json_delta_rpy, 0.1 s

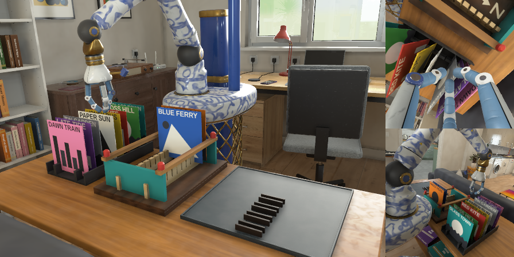R 524 -61 241, -7 1 -100, 100 2 -7, 14, tips 0 -15 147, 13 8 146, -13 7 146. Base. Camera 1295 792 502, -80 -52 -30, -53 85 -4

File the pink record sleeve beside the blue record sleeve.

{"arm": {"position": {"x": 16.2, "y": -16.8, "z": -3.0}, "rotation": {"roll": -0.2, "pitch": 0.0, "yaw": -0.4}}}
